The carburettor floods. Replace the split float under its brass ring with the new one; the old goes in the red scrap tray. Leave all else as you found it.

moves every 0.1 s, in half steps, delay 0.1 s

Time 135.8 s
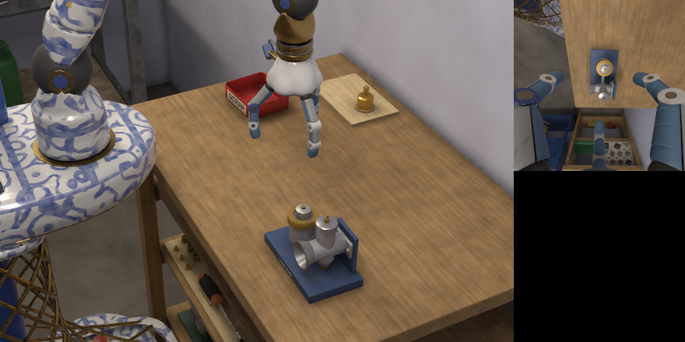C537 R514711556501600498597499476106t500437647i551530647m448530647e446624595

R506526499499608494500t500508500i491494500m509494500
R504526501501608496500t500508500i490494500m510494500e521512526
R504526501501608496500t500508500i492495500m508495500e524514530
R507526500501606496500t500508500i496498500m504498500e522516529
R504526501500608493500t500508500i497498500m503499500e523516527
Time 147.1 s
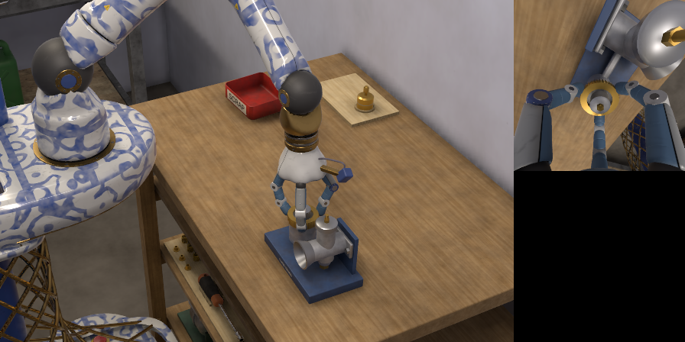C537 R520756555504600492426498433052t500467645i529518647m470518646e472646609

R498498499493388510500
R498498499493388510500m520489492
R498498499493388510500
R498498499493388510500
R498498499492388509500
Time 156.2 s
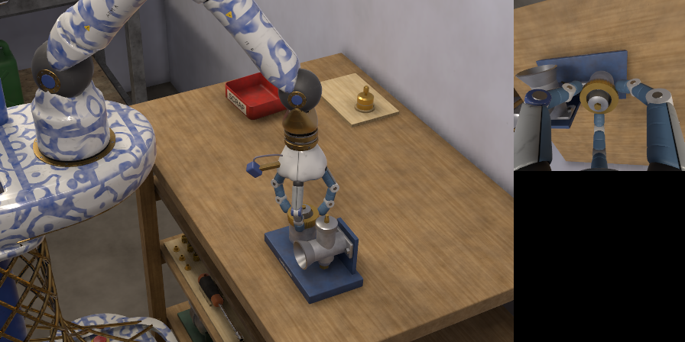C537 R519755555504600492540506592058t500462647i533517646m468519646e461636579

R500500500505610492500t500497500i502501500
R500500500505612492500i501501500m498501500
R500500500504612491500i500501500
R500498500504610491500i500502501m499501501
R500498500507610490500i501502501
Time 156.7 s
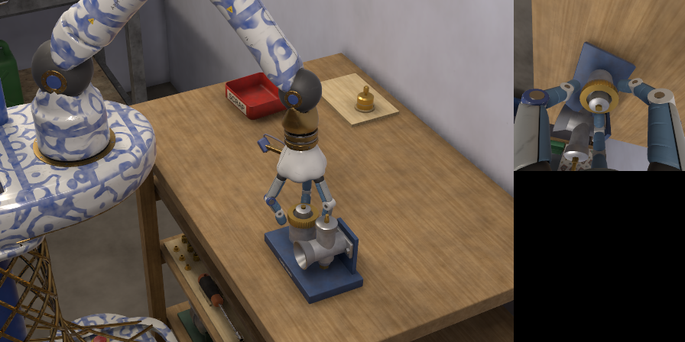C537 R519755555504600491600496502064t500460647i535519646m465520646e464636587

R500500500507610490500
R500502500504612491500m499501500
R500500500504612491500i500501500
R500498500504610491500e513512539
R500500500507610490500
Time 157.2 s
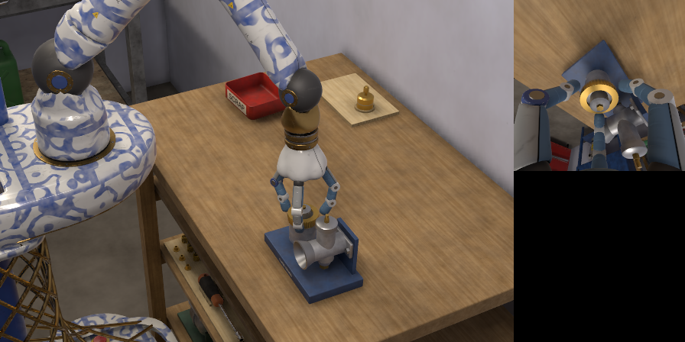C537 R519755555504600491550490414066t500459647i535520647m464521647e467639596

R500500500507610490500
R498500499504610491500
R500500500504612491500
R500500500504610491500
R500500500505610492500
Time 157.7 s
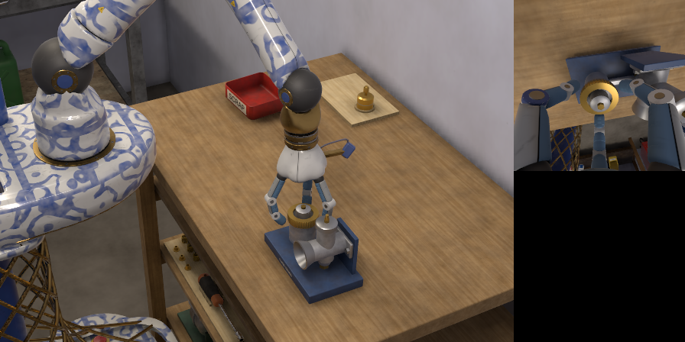C537 R519755555504600491450494413066t500459647i535521647m464521647e470643606

R500500500507612490500
R499500502505612489500
R499500502504610491500e513530542
R500500500504610491500
R502500501505604492500t500503500i498498500m502499500
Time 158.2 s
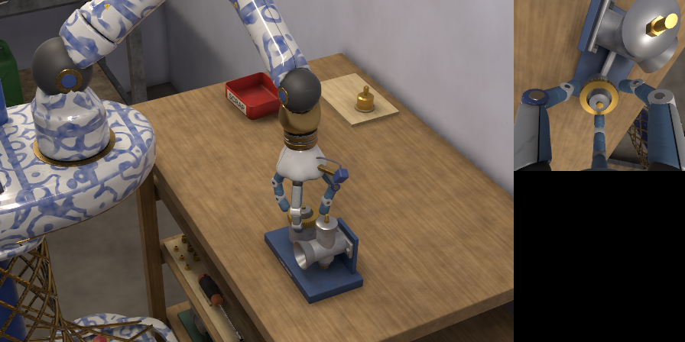C537 R519755555504600491401504490066t500459647i535521647m464521647e474650616

R500500500504586493500t500505500i496497500m504497500
R498500499502558497500t500505500
R500500500501526498500t500504500i496498500m504497500
R500500500500496500500t500503499i497499499m503498499
R498500499498464503500t500512496i485492495m515492495
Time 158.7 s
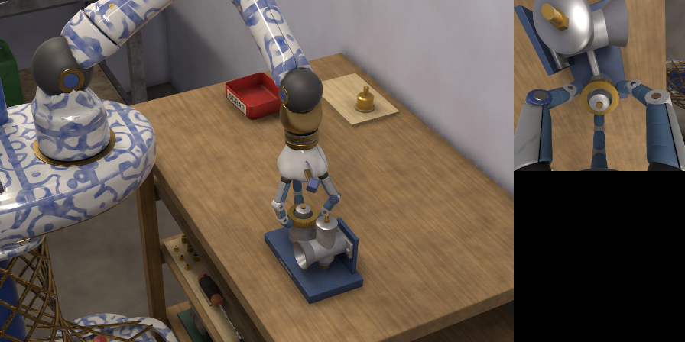C537 R519755555504600491405506529055t500465647i531518646m468517646e475653619

R498500499497434505500t500521492i475485489m525486489
R500498500496412507500t500523491i473483487m528485487
R500498500495400508500t500521493i475484489m526486489
R500498500493394510500t500520493i477485489m525487489
R500498500495390511500t500519494i477485490m524487490
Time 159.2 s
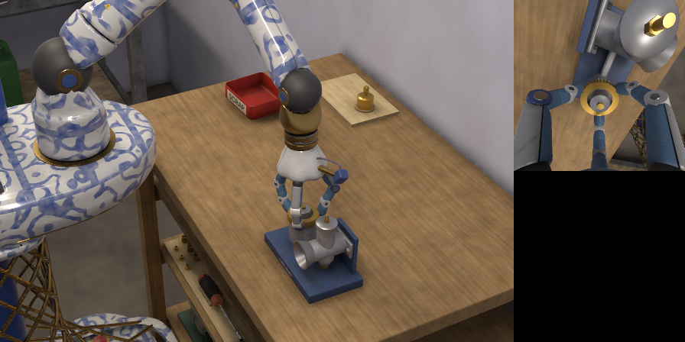C537 R519755555504600491412500453052t500467646i529518646m470517646e473647612

R498498499495392511500t500518494i478485490m523487491
R498498499495394508500t500516495m522487491
R498498499493392510500i479485490
R498498499493392510500m522488491e492488476
R500498500493390510500t500515495i480486491
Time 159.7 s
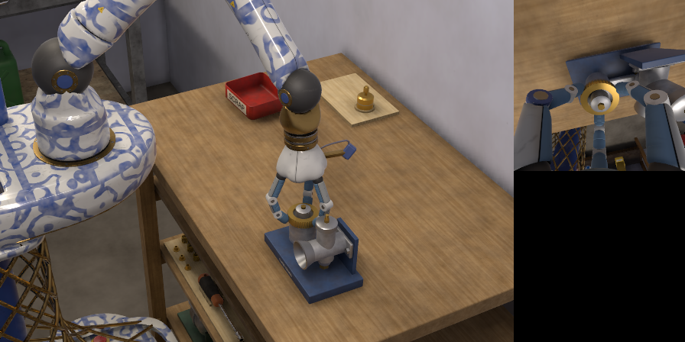C537 R519755556504600492493493401052t500467645i529518646m470517646e469641602

R500498500492390509500t500515496m521488491
R501498498492392509500
R501500498492392509500
R501500498493394510500
R501498498495392508500t500515496i482486492
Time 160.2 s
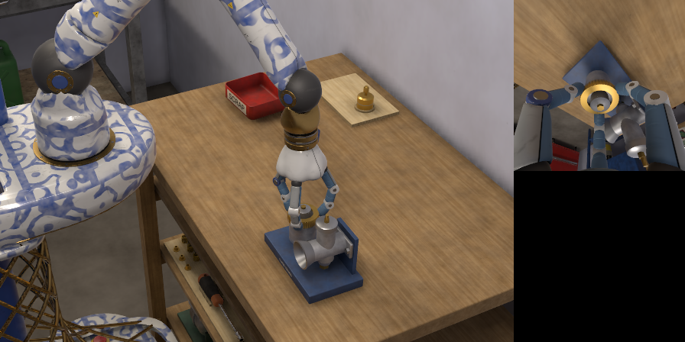C537 R519755556504600493587493452052t500466646i529518646m470517646e466638593

R501498498499392509500
R501498498503392509500i483487493m520489492
R501498498506392509500t500515495
R501496498506392506500t500515495i484488493m519490492
R500496500502392504500i484489494m518490493
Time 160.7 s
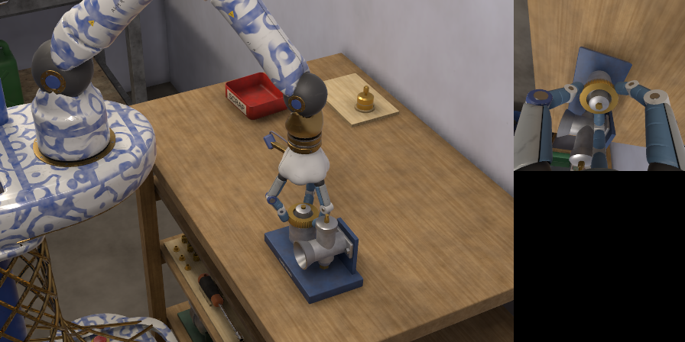C537 R520755555500600500587500550052t500465646i530516646m471517646e464638581

R500498500500390500500
R500498500500392500500
R498500499500396500500
R500500500500414500500
R499498502500440500500
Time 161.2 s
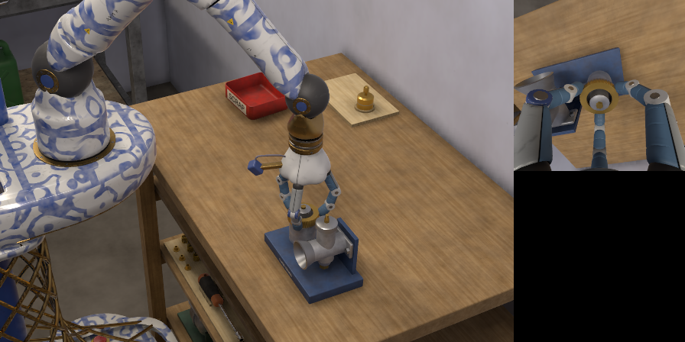C537 R520755555500600500514500599052t500466646i530516646m471517646e462638573

R499498502500468500500i482489493m516488493
hold
hold
R500480500t500518494i479487491m520487491
R500460500500500500500t500523492i473484487m526483487
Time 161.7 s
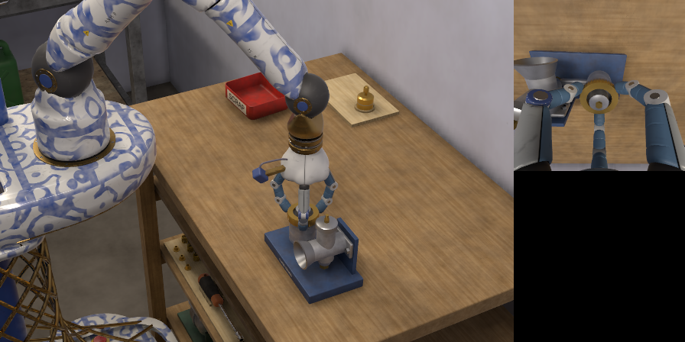C537 R520753555500600500506500600052t500465646i530516646m471517646e460637572

R498454499t500524491i472484486m527483486
R500460500
R500476500t500523491i474484487m526483487
R500490500
hold
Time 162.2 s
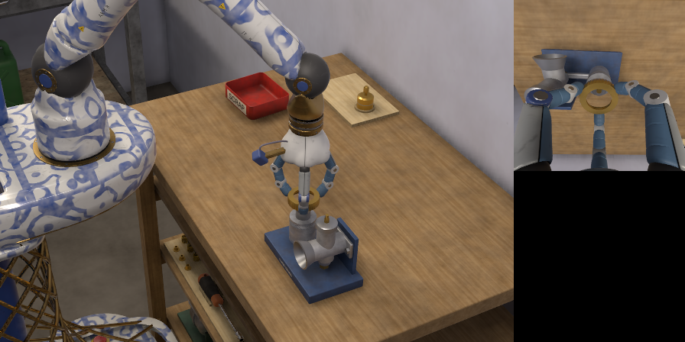C537 R519745555500600500505500600052t500466646i529516646m470517646e457633573

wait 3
R500500500
hold
R500500500
hold
R500500500
hold
R503490502
R507472504500502500500
R514466511500506500500
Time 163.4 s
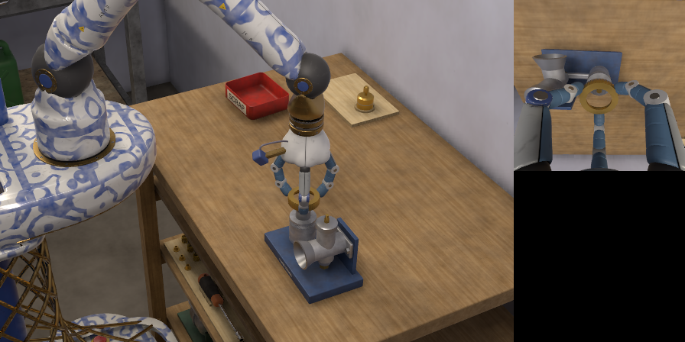C537 R520744556500600500506500600052t500466646i529516646m470517646e456633574

R522476517500510500500
R537494527500516500500i474483487m526482487
R551516538500522500500
R559540545501524498500
R560560546501524498500
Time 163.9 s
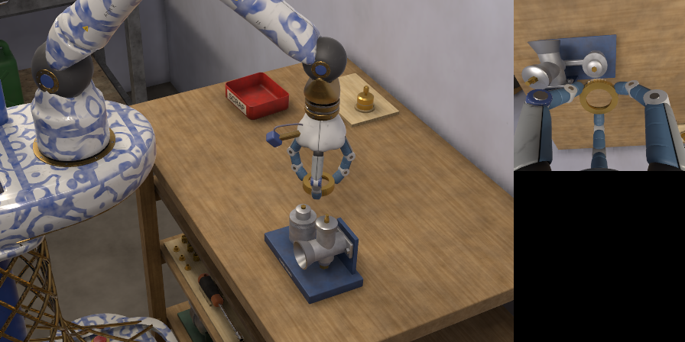C537 R531744564500600500522500598052t500466646i529516646m470516646e464638578

R555566540501522498500
R542562530501518498500
R529554521501512498500
R519546515501508498500
R514544511500506500500
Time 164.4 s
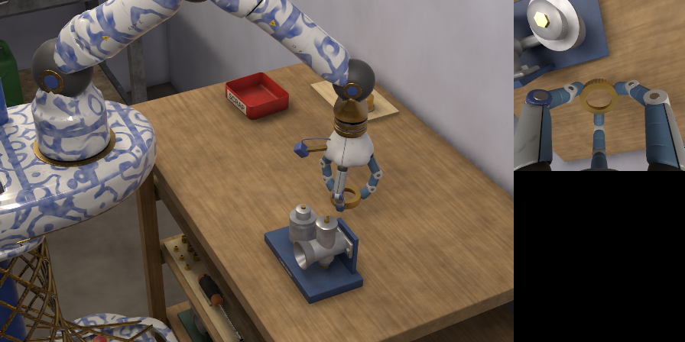C537 R542759571500600501536499593052t500466646i529516646m470516646e476650580

R511542509500506500500
R508542505
R505540503
R502536501
R502530501
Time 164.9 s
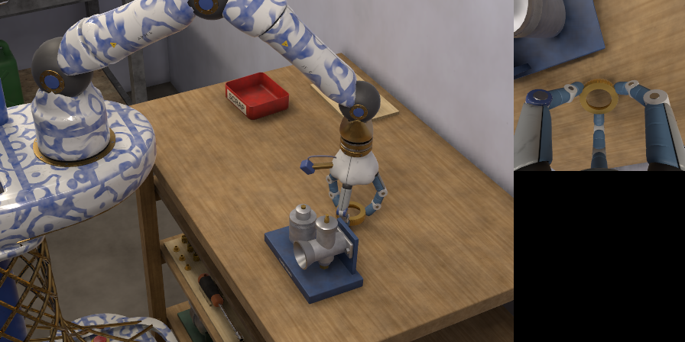C537 R544770573500600501539499592052t500466646i529516646m470516646e481658581

R500522500
hold
Rt500512497i486491495m513490495
R500500500500502500500t500499500i499500500m501500500
Ri501500500m499500500
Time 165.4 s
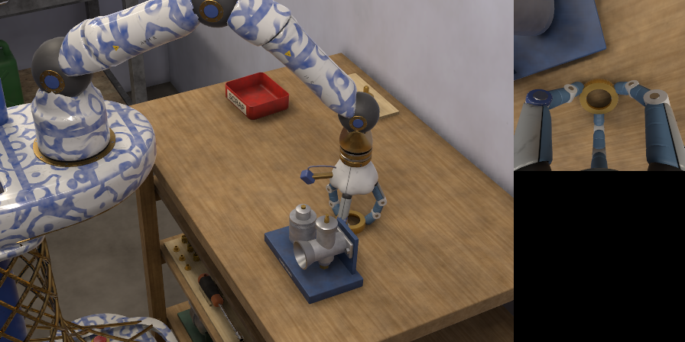C537 R544774573500600501539499592053t500465646i529516646m470516646e482659581

Rt500499500i501501500m499501500
Rt500499500i501501500m499501500
Rt500498500i502501500m498501500
Rt500496500i503501500m497502500
Rm498501500
R498490499t500504500i496498500m504498500
R497466498t500508500i496499500m504498500
